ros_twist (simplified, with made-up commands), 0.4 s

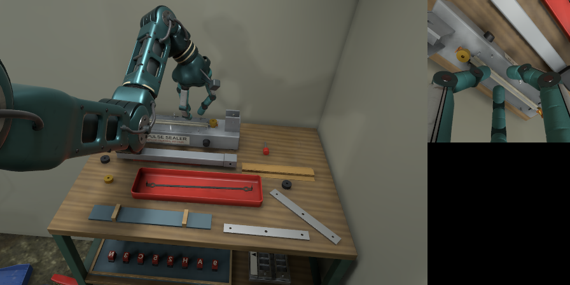R 598 -164 127, 1 0 -100, -16 99 0, 27, tips 0 -22 152, 19 11 152, -19 11 153. Base. Camera -88 -204 574, 78 -3 -63, 0 -100 4

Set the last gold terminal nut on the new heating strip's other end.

twist: {linear: {x: -0.113, y: 0.190, z: -0.035}, angular: {x: 0.00, y: 0.01, z: 0.46}}
gripper: {position: 0.026}
thumb: {thumb_x: 0.000, thumb_y: 0.005, thumb_z: -0.001}
index: {index_x: 0.000, index_y: 0.000, index_z: 0.000}
middle: {middle_x: 0.000, middle_y: 0.000, middle_z: 0.000}
cmd_vel: {linear: {x: 0.000, y: 0.000}, angular: {z: 0.000}}
